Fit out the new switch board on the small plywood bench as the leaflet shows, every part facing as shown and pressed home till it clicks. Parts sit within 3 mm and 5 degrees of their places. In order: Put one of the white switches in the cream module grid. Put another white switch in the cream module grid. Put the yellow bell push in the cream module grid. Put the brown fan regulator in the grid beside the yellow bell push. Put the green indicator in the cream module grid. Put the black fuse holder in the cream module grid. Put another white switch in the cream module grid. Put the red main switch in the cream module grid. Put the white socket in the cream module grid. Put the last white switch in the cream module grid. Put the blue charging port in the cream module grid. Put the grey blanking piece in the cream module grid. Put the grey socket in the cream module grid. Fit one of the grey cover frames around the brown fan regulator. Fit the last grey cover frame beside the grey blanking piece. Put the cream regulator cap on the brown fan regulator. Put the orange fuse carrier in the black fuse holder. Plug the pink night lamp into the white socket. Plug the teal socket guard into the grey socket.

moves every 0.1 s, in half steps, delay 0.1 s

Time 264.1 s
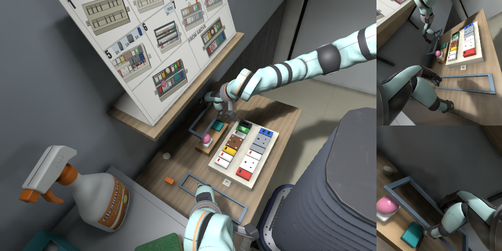C552 R506643367492600506418490557054t513505605i517571605m503571605e597609381 L498638286500600500519500402050t513493605i518429606m504430605e515554203

R553498418492500486500e507530446
R548502425494500489500e509526449
R539510438496500489500e508522455
R528520458492500486500e502512466
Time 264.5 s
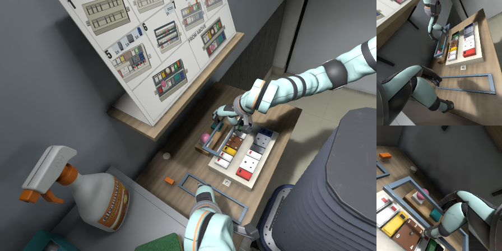C552 R517643350502600500418502557054t513505605i517571605m503571605e600616371 L498638285500600500519500402050t513493605i518429606m504430605e515554203

R514526478491500484500e496504479
R505520493492500486500
R502512498493500493500
R502508500
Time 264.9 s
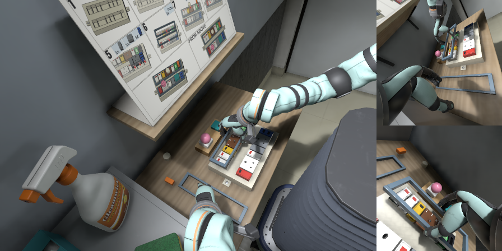C552 R521648344513599495419513557054t513505605i517571605m503571605e600618366 L498638286500600500519500402050t513493605i518429606m504430605e515554203

R504506501
R504504501
hold
hold
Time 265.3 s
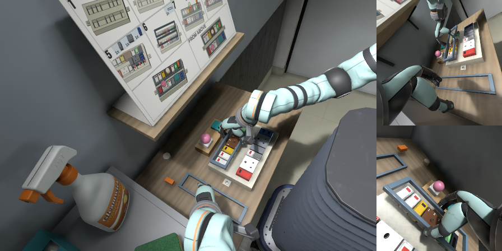C552 R521650344514599493419515556054t513505605i517571605m503571605e600618366 L498638286500600500519500402050t513493605i518429606m504430605e515554203

hold
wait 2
R504500501
R504502503498498500500
R502502502498498502500
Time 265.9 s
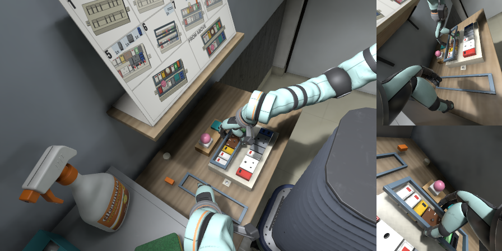C552 R521651344514599493419515556054t513505605i517571605m503571605e601618366 L498638286500600500519500402050t513493605i518429606m504430605e515554203

R502502500498500502500
R504504501
R502504500
R502504500
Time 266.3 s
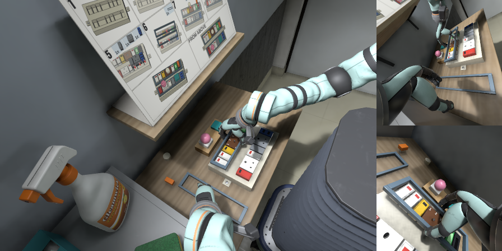C552 R521652344513599492418516556054t513505605i517571605m503571605e601618367 L498638286500600500519500402050t513493605i518429606m504430605e515554203

R504502503
R505500505
R505498505
R506498503498500502500
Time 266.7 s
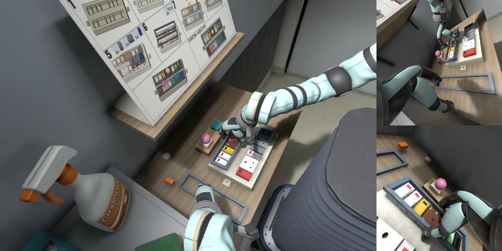C552 R521653345513599492418516556054t513505605i517571605m503571605e602618367 L498638286500600500519500402050t513493605i518429606m504430605e515554203

hold
R504500503498500502500
R504502501
R507500497500500502500
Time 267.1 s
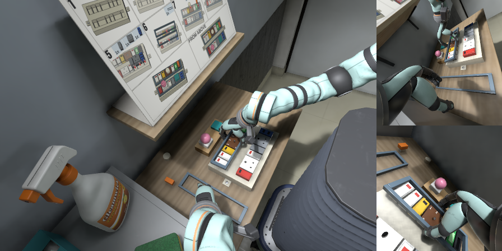C552 R521654345512599490418516555054t513505605i517571605m503571605e602619368 L498638285500600500519500402050t513493605i518429606m504430605e515554203

R509500494501500506500
R509500495506500511500
R507502497510500514500
R505506497511500516500
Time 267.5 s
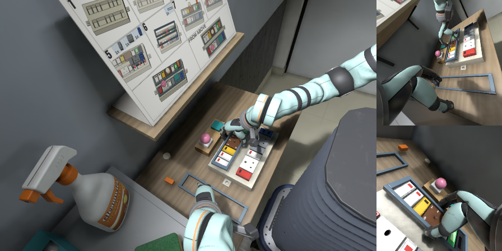C552 R522654344506600493417509556054t513505605i517571606m503572606e604620369 L498638286500600500519500402050t513493605i518429606m504430605e515554203

R504504499510500514500
hold
hold
R502498500
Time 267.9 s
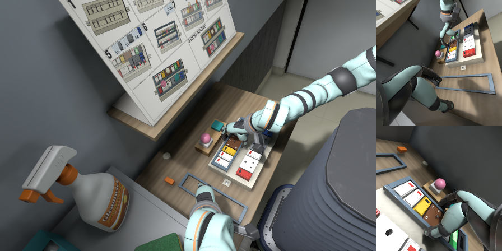C552 R522655344499600499417500556054t513505605i517571606m503572606e607620370 L498638286500600500519500402050t513493605i518429606m504430605e515554203

hold
R502498500
R502500500
R502500500
R502502500
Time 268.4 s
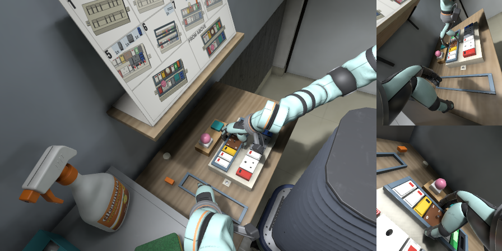C552 R522656344499600499417500556054t513505605i517571606m503571606e607620370 L498638286500600500519500402050t513493605i518429606m504430605e515554203

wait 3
R504498501t500511500i500492500m500496500
Rt500499500i500499500m500499500
Ri500501500m500501500
Rt500499500i500502500m500502500
Rt500499500i500502500m500502500
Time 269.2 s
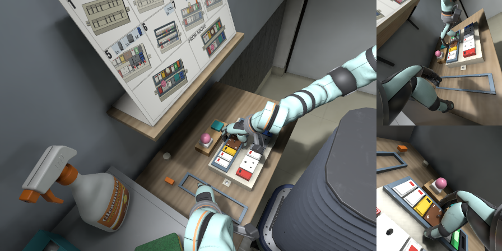C552 R522657344499600499417500556058t513503605i517573606m503573606e607621370 L498638286500600500519500402050t513493605i518429606m504430605e515554203

Rt500498500i500502500m500503500
Rt500498500i500502500
Rt500499500i500503500m500503500
R502494500
R500488500
R502484500500500498500i500501500e491494503
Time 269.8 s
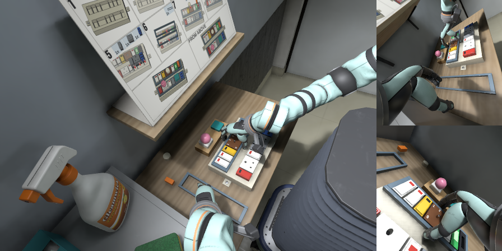C552 R522656344499600499417500556064t513501605i518577606m503577606e607621370 L498638286500600500519500402050t513493605i518429606m504430605e515554203

R504482501502500498500m501501500
R504482501
R506484499502500498500
R506490499
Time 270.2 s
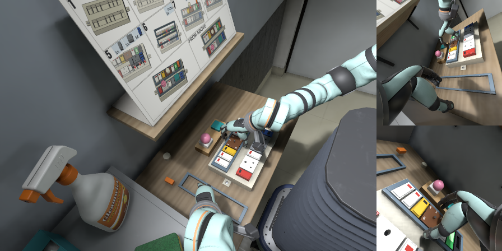C552 R522653344500600500417500556064t513501605i518577606m504578606e606620370 L498638286500600500519500402050t513493605i518429606m504430605e515554203

hold
R502496500
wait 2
Rt500505500i500496500m500495500
R502500500t500510500i500490500m500490500
Rt500504500i500498500m500499499
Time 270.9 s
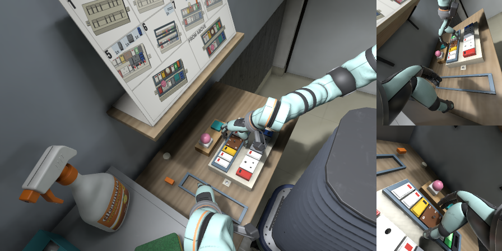C552 R523652344501600500417500556062t513502605i518576606m504577606e606620369 L498638286500600500519500402050t513493605i518429606m504430605e515554203

Rt500500499i500501500m500499500
R504502501t500503500i500497500m500496500
R504506501t500504500i500497500m500495500
R502508500500500502500t500504500
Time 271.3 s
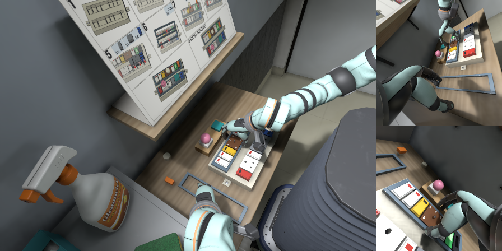C552 R523653344501600500417500556053t513507604i518572606m504572606e606620369 L498638286500600500519500402050t513493605i518429606m504430605e515554203

R502508500t500504500i500499500m500498500
R502508500t501511499i500493499m500496499
R504512501t501519497i500488498m500493499
R504516501t501515498i500491499m500494500
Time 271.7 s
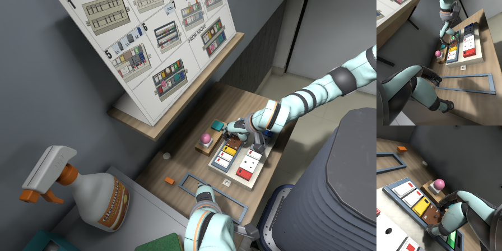C552 R523654344499600501417499556044t513512604i517568606m504568604e606620370 L498638286500600500519500402050t513493605i518429606m504430605e515554203

R504520501t501511499i500495500m500496501
R502522500t501507499i500496500m500498501
Rt500505500i500498500m500499501
R504516501t501503500i500499500
